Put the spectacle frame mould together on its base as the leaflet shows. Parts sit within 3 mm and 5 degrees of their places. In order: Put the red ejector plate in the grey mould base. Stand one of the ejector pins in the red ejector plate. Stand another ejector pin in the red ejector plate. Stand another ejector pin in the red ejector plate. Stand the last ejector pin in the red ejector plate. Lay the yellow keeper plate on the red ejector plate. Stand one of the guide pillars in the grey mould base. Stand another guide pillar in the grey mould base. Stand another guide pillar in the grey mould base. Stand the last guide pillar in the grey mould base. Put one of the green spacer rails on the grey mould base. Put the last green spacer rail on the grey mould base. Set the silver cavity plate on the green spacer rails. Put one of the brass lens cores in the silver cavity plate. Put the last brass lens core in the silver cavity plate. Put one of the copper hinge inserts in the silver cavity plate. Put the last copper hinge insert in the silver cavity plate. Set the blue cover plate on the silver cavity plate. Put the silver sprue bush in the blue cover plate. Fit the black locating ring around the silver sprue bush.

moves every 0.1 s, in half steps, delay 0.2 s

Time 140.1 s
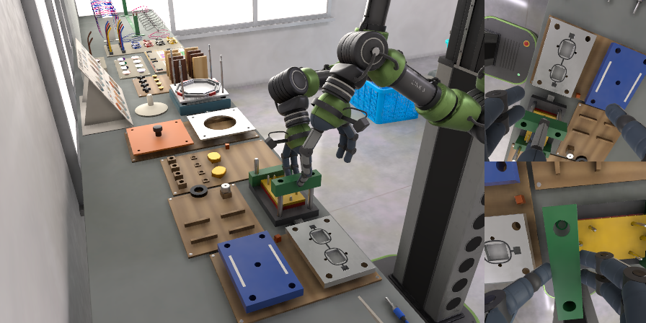C531 R530651480499600502465498594024t500480645i512521646m488521647e586601555 L541618444500600500418500443087t500553645i512449647m488449647e631603463

R502576502498502500500
R502580502
R504574503
R504554503
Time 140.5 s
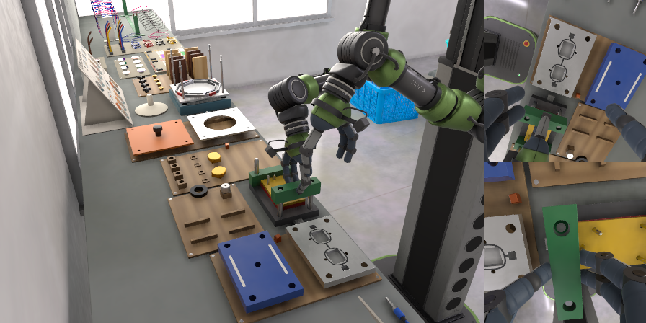C531 R530657480499600502465498594024t500480645i512521646m488521647e586601556 L541618444500600500418500443087t500553645i512449647m488449647e631603463

R502536500
R502518500
Rt500522491i500478491m500478491
hold
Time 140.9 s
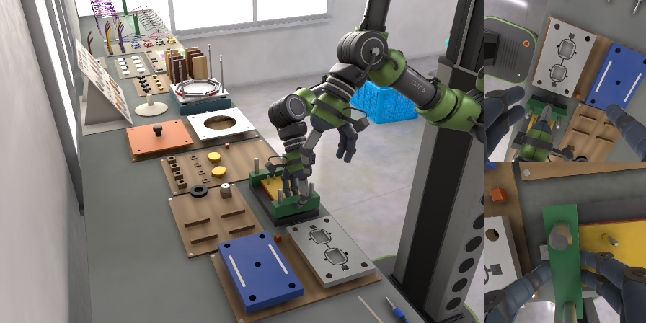C531 R530669480500600501466499594024t500480645i512521646m488521647e586601555 L541618444500600500418500443087t500553645i512449647m488449647e631603463

hold
R502500500t500517494i500484494m500484494
Rt500506498i500494498m500494498
Rt500499500i500501500m500501500
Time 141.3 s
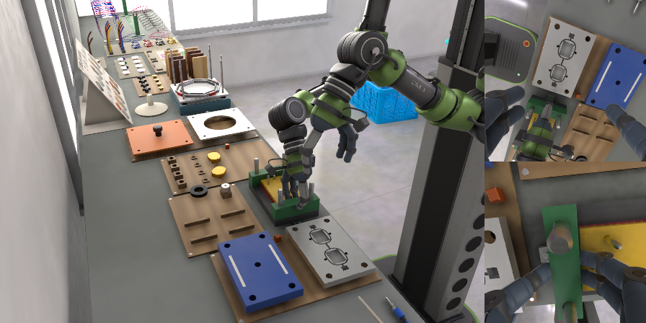C531 R530671480499600501466499594024t500480645i512521646m488521646e586601555 L541618444500600500418500443087t500553645i512449647m488449647e631603463

Rt500498500i500502500m500502500
Rt500497500i500503500m500503500
R502498502t500497500i500503500m500503500
R502488502i500503500m500503500
R502476502t500498500
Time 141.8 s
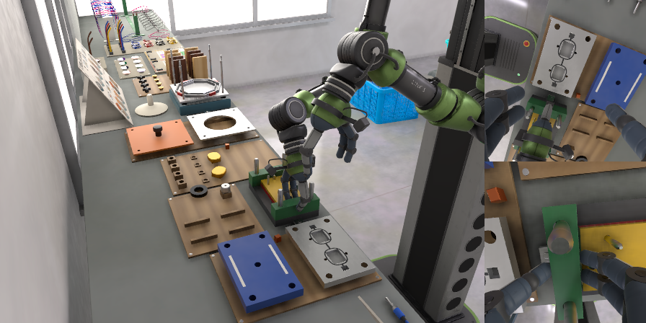C531 R530671480499600501466499594029t500477645i512523647m488523647e586601555 L541618444500600500418500443087t500553645i512449647m488449647e631603463

R502460502t500498500
R502452500
R502468500
R502490500t500499500
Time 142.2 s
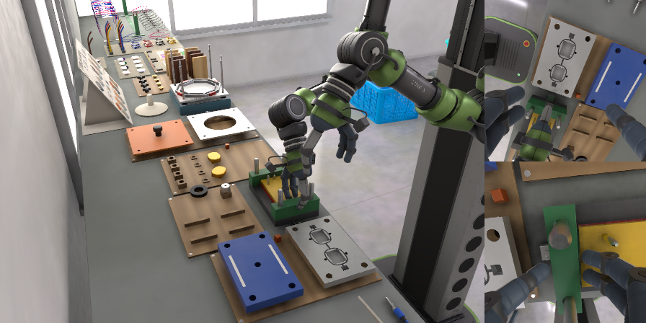C531 R530669480499600501466499594035t500474645i512526647m488526647e586601556 L541618443500600500418500443087t500553645i512449647m488449647e631603463

R502506500
hold
hold
hold
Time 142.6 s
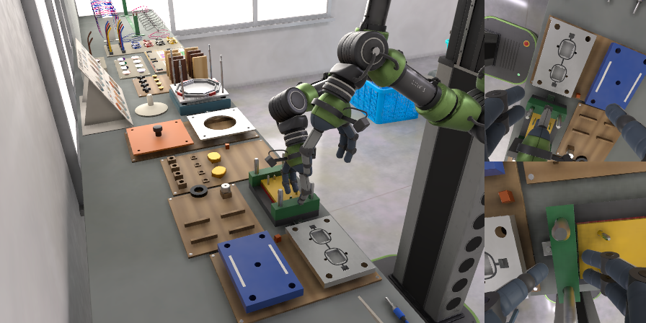C531 R530664480499600501466499594036t500473645i512526647m488526647e586602556 L541618444500600500418500443087t500553645i512449647m488449647e631603463

hold
R506494491496500501500t500491500i500509500m500509500 L504502499506492501500t500490501i500508500m500508500
R512492480489498502500t500487500i500513500m500513500 L505506497512484502500t500487501i500512500m500512500
R520486463479498504500 L508514491524468505500t500494500i500505500m500505500
R529484451471496504500 L508518489533456507500t500493499i500505500m500505500
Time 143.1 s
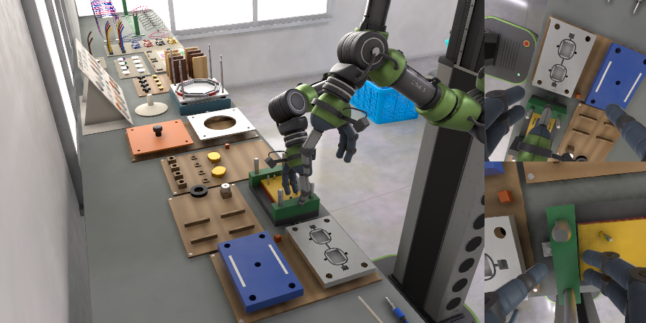C531 R530665479499600501466499594040t500471645i512528647m488528647e586601556 L541618444500600501418500442084t500551645i512450647m488450647e631603463

R535482438462496505500 L511524486542444507500t500497500i500503500m500503500
R538484432458496506500 L511526484548436506500t500493499i500506499m500506499
R536492434458496506500 L511528484551430502500t500485498i500513499m500513499
R532504441462496506500 L511528484551428500500t500501500i500501500m500501500
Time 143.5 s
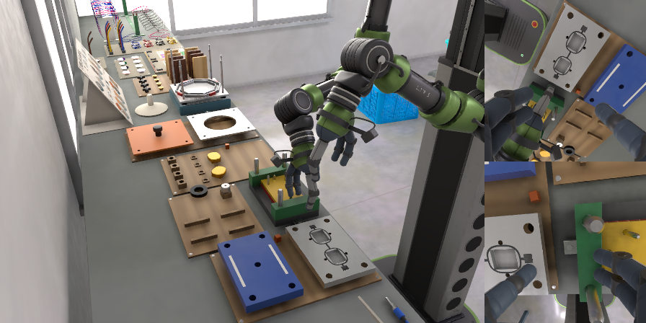C531 R534663472497599487464511593061t500460645i512539647m488539647e589602557 L542621442495599516432508427065t500540645i512458647m488458647e632603463

R525516456471498504500 L511528486549428498500
R516522473477498503500 L511528486548428496500
R509520487 L511528486548428496500
L513528486548428494500
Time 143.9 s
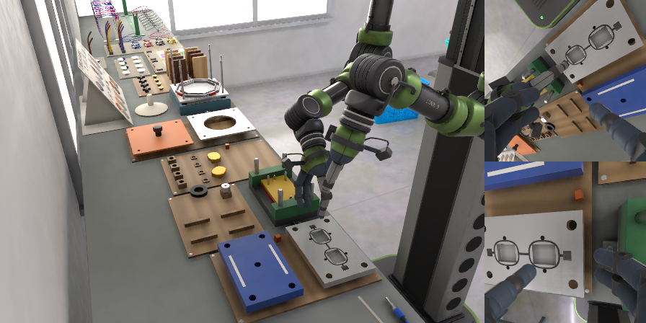C531 R539663462495594467462529588062t500460645i512539647m488539647e591602560 L543625440484591539463531412056t500537645i512463646m488463646e633603462

L513526488547428491500
L513526488547428489500
L513526488546428487500
L513528488546426487500
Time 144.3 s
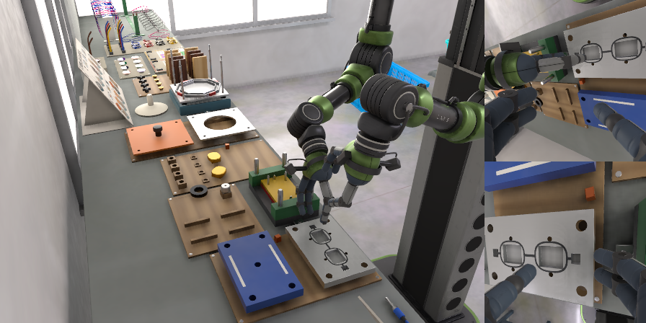C531 R540665460494592462461533586062t500460645i512539647m488539647e592602560 L544630438468579552499555416061t500540645i512461647m488461646e634603463

L513528488544426487500
L512528490544426485500
L512528490542426484500
L512528490542426484500
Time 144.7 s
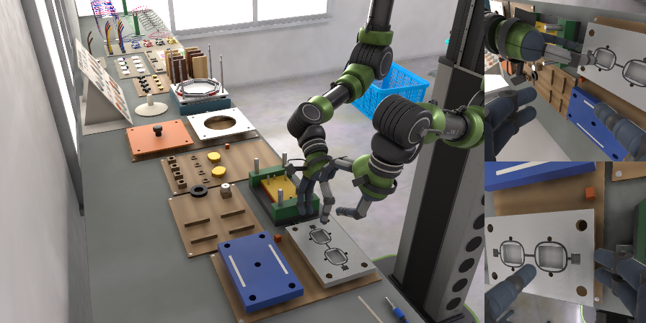C531 R540665460495592462461533586062t500460645i512539647m488539647e592602560 L545634436451568555533572439061t500540645i512461647m488461646e636603464

L512530490541424482500
L514530491541424482500
L512530492541424482500
L512530490539424481500
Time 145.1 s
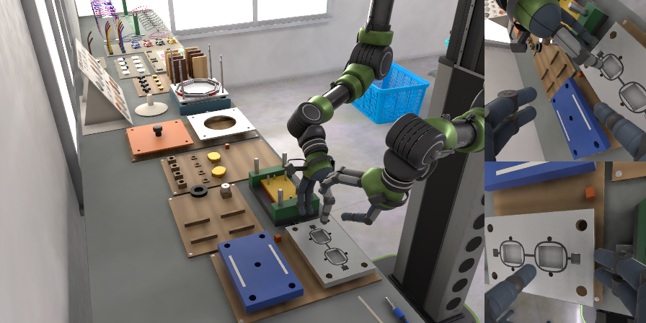C531 R540665460494592462461533586062t500460645i512539647m488539647e592602560 L547638434436561547557578476061t500540645i512461647m488461646e639603466

L512530492539424479500
L512530490539424479500
L512530490539426477500
L512530490541426478500
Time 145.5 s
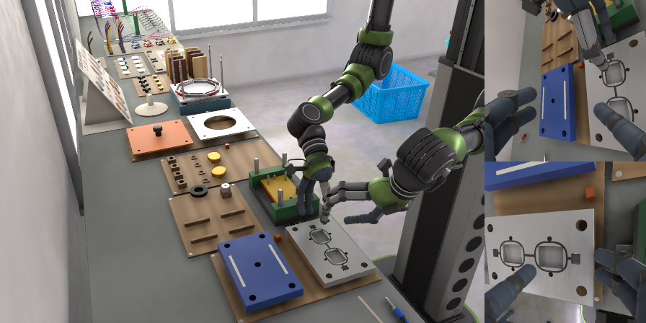C531 R540665460494592462461533586062t500460645i512539647m488539647e592602560 L548643432426560531566572519061t500540645i512461647m488461646e642603469

L510530490542428476500
L510530490542428474500
L510530490543430472500
L508530489545430470500
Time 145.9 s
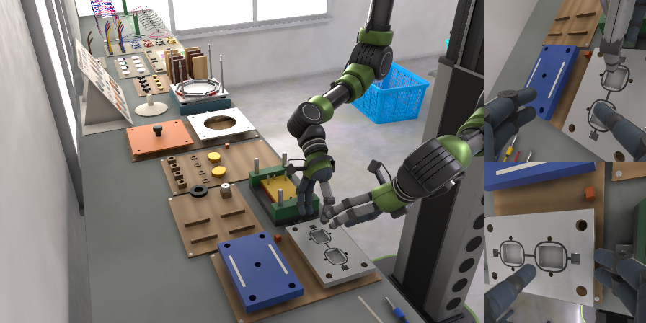C531 R540665460494592462461533586062t500460645i512539647m488539647e592602560 L550648430425564514558556560061t500540645i512461647m488461646e644602471

L509532487547434469500
L509530487548436467500
L509532486550438463500
L507530485551440461500
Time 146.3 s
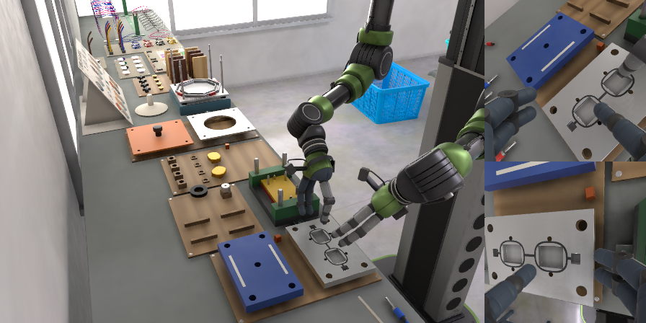C531 R540665460494592462461533586062t500460645i512539647m488539647e592602560 L551653428431572503539533586061t500540645i512461647m488461646e644602471

L507532485554444458500
L507532487554448456500
L506530489554454456500
L504528491549460459500
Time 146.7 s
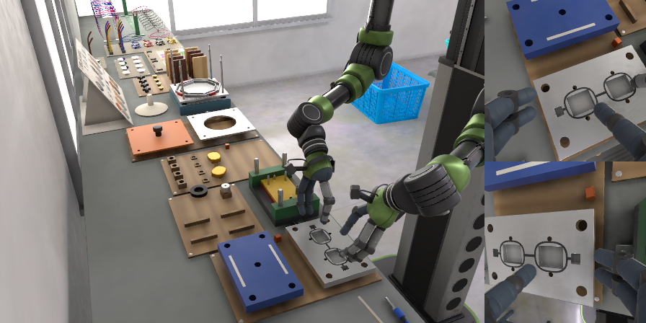C531 R540665460494592462461533586062t500460645i512539647m488539647e592602560 L552659425448585505507499600061t500540645i512461647m488461646e640603467

L504522493542470466500
L501516496532480474500
hold
L502504500
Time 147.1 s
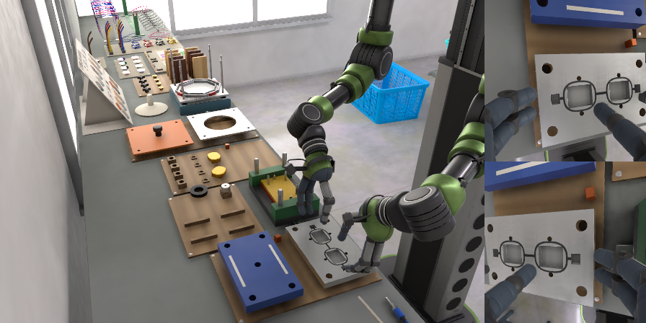C531 R540665460494592462461533586062t500460645i512539647m488539647e592602560 L553664424466592520481473594061t500540645i512461647m488461646e633603460

L502500502502498498500
L502500502
hold
R502498502
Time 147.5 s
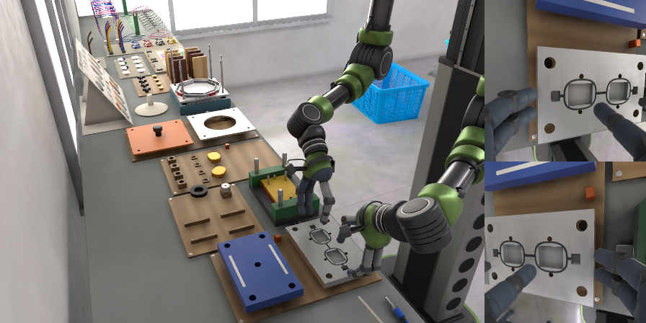C531 R540665460494592462461533586062t500460645i512539647m488539647e592602560 L553665424471592526474466591061t500540645i512461647m488461646e630603457

R502504502 L500504502
R504512503 L499512504
R504524503 L499524504
R504532501 L501534504
R502536500500502500500 L502538502
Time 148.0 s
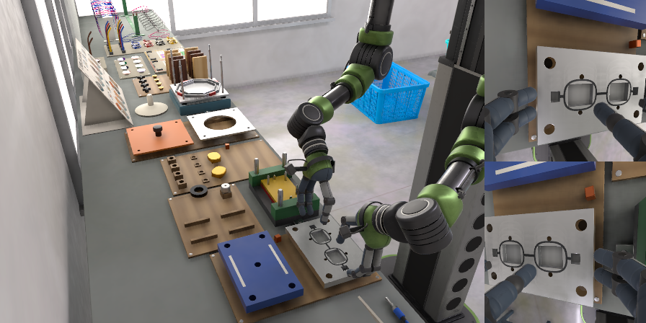C531 R540666460494592462461533586062t500460645i512539647m488539647e592602560 L553666424471592526474466590061t500540645i512461647m488461646e630603457

R502532500 L502534502
R502524502 L502524500
R502514502 L502514502
hold
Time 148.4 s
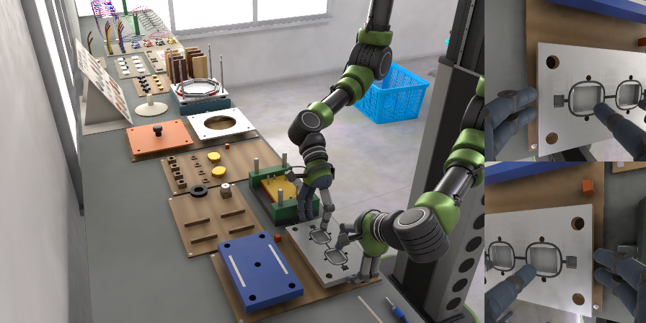C531 R540671460494592462461533586062t500460645i512539647m488539647e591602559 L553672424471592526474466590061t500540645i512461647m488461646e629602456

hold
hold
hold
hold
L500498502
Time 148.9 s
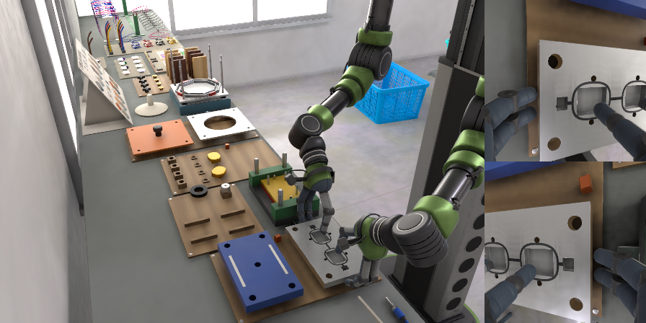C531 R540673460494592462462533586062t500460645i512539647m488539647e591602559 L553674424471592526474466590061t500540645i512461647m488461646e629602455

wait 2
R503498495498498500500 L498496510498498500500
R507496487 L495494515
R508496479 L493494523
R509494477 L493494525
R509494475i500497500m500497500 L492494529m500503500
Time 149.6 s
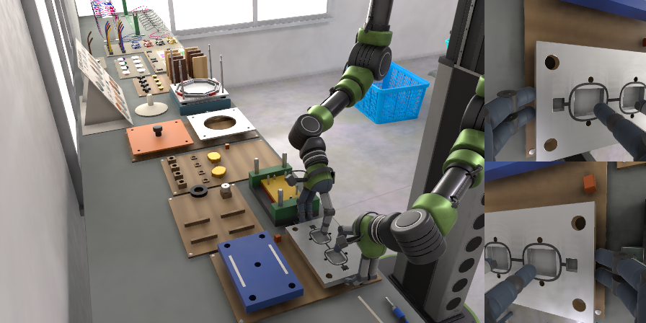C531 R540673459495592461461534586062t500460645i512539647m488539647e591602558 L552673425471592525473467591062t500540645i512461647m488460647e629602456

R511494476i500494500m500494500 L492496529i500506500m500507500
R509496477i500490500m500490500 L493498525i500510500m500511500
R508496481i500486500m500486500 L494498521i500515500m500515500
R505490487i500481500m500481500 L497492516i500519500m500520500
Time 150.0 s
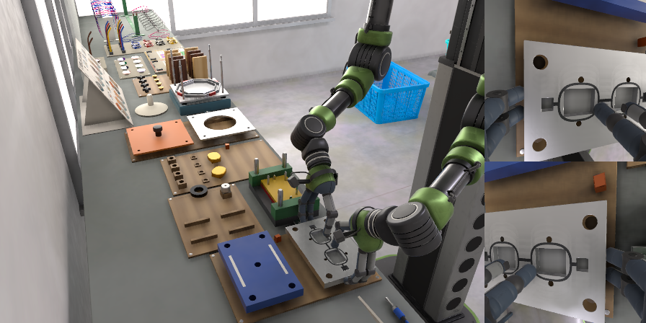C531 R541672456494592462461533586073t500460645i512550646m488550646e590602557 L551672428471593524472468591074t500540645i512449646m488449646e631603458

R504482493i500478500m500478500 L500484512i500523499m500524499
R503470495i500475500m500476500 L502472511i500526499m500527499
R501454496i500473499m500473499 L502458509i500528498m500529498
R501434496i500471498m500472498 L504440509i500530498m500531498
